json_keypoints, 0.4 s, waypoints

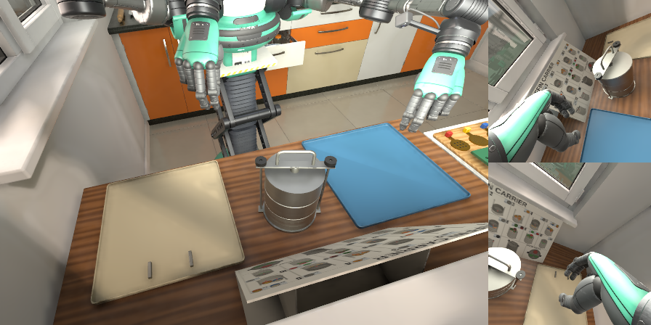R 528 -233 356, 1 -1 -100, 88 -47 1, 33, tips 15 23 125, 24 71 125, 7 71 126, -10 40 66, -21 39 60. L 670 167 275, 1 -1 -100, -62 79 -1, 33, tips 16 -23 124, 24 -71 126, 6 -71 125, -9 -40 66, -21 -39 60. Base. Camera 987 -325 624, -68 22 -70, 35 94 -5
{"right": {"points": [526.4, -232.1, 475.8, 504.2, -220.6, 355.5, 551.5, -245.5, 356.2], "thumb": [14.9, 22.5, 124.6], "index": [23.9, 70.9, 125.3], "middle": [6.5, 71.1, 125.5], "ring": [-9.7, 40.3, 65.9], "little": [-20.9, 39.2, 59.7]}, "left": {"points": [669.4, 168.1, 394.7, 653.8, 188.2, 274.5, 686.4, 146.4, 274.9], "thumb": [15.5, -22.9, 124.2], "index": [23.7, -71.1, 125.6], "middle": [6.0, -70.9, 125.0], "ring": [-9.5, -40.5, 65.9], "little": [-20.9, -39.4, 59.9]}, "base": [0.0, 0.0, 0.000]}

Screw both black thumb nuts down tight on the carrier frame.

{"right": {"points": [504.0, -266.9, 455.8, 478.3, -262.2, 335.7, 530.7, -271.9, 336.0], "thumb": [14.5, 22.7, 124.6], "index": [24.5, 70.7, 125.3], "middle": [6.5, 71.3, 125.6], "ring": [-9.8, 39.4, 65.1], "little": [-20.6, 39.3, 59.9]}, "left": {"points": [669.4, 167.9, 394.7, 653.6, 188.5, 274.5, 686.7, 146.0, 274.9], "thumb": [15.6, -23.1, 124.2], "index": [23.7, -71.0, 125.6], "middle": [6.0, -71.2, 125.0], "ring": [-9.4, -39.3, 65.0], "little": [-21.5, -39.5, 58.7]}, "base": [0.2, -0.1, 0.001]}
